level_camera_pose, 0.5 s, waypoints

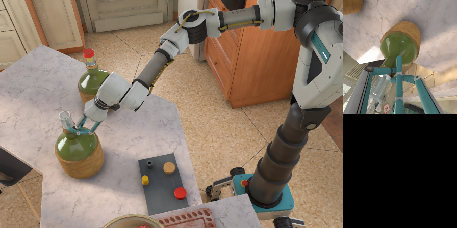R -351 901 663, -58 81 -5, 9 0 -100, 36, tips 0 0 190, -35 -5 181, 32 -20 181. Base. Camera 1137, 0 76 65, 100 0 0
R412725416442581495509500400036t500500500i500500500m500500500 B500500500

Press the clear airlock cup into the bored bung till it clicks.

R412728418443582496507500400048t500506497i497484495m505499496
